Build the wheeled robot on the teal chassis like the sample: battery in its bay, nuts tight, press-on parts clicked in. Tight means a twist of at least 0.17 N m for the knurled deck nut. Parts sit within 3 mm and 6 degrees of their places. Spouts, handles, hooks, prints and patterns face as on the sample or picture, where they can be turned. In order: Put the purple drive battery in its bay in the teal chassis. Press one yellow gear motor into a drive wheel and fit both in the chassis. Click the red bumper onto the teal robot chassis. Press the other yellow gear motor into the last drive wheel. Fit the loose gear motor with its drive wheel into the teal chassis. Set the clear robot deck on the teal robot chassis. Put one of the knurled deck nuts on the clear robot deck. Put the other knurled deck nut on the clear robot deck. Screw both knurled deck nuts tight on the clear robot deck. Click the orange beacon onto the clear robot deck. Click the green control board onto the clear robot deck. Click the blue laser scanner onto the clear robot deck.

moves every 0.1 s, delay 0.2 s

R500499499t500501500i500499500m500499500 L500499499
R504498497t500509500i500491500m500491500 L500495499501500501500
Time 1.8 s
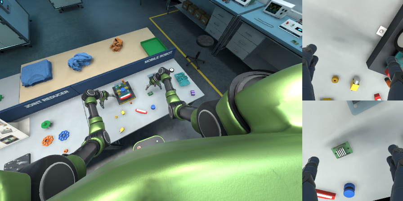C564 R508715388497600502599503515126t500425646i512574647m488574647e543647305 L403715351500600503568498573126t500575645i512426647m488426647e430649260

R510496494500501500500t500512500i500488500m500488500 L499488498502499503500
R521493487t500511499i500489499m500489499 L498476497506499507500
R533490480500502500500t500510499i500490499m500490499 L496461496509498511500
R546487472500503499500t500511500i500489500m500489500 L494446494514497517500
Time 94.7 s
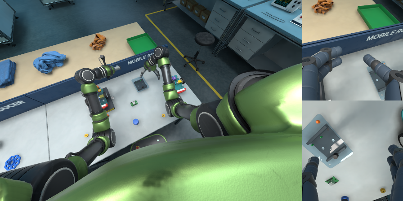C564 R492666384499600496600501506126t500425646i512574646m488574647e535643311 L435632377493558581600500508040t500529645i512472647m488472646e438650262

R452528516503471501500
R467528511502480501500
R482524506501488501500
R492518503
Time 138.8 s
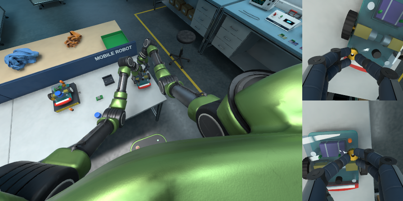C564 R485675411505600502595495530007t500487645i512510646m488512647e527622335 L474675382495600498587506549006t500512645i512489646m488491646e453635289

R498498500501558502500i500502502 L501499498499559497500m500496501
R498494500501530502500i500503502 L501495499499531497500t500501501i500499501
R499494499501491501500 L501495499499491498500m500497501
R500495498500458501500i500503502 L501495500500457499500
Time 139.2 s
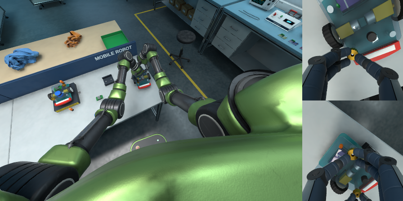C564 R485675411504600498589495454007t500487645i512510646m488512646e528633324 L474675381495600501596505474007t500513645i512489646m488488646e452624299

R501495496500435500500i500501500 L501496499500435499500m500501500
R501496496500424501500i500499499 L500497498500424499500t500499500
R501497497500420501500 L500498499501421499500
R500499498500423502500 L500500500501424499500
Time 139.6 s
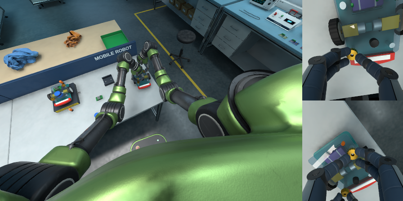C564 R485674410506600500600494508008t500487645i512512647m488512646e528627329 L473674381495600498596505529008t500513646i512488647m488488647e452631292

R500503498499444502500 L501504500502444499500
R499506498499472502500 L501507500501472499500
R499507498500511501500 L501507498501511499500
R498504499500544500500 L501505497500544500500
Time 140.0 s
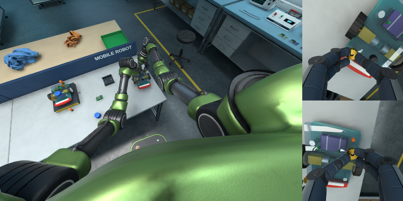C564 R486675410503600503573496568007t500487645i512512646m488512646e525617338 L474675382498600496557504582007t500513646i512488647m488488647e454637285

R498504499500567500500 L501505497500567500500i500501500
R498504500499577500500i500501501 L501505498500577499500
R498504500500581501500 L501505498499581499500
R498503500500578501500 L501504498499579498500m500498501
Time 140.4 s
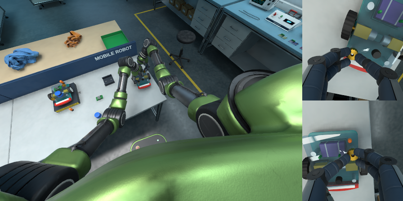C564 R485675411505600501598495519007t500487645i512511646m488512646e528626332 L474675382495600498592506540006t500513646i512488646m488490646e452633291

R498499500500558502500 L501500498499559498500
R498495500501530502500i500503502 L501496498499531497500i500500501
R499494499501491501500 L501495499499491498500t500500499m500497501
R500495498501458501500 L501495500500457499500
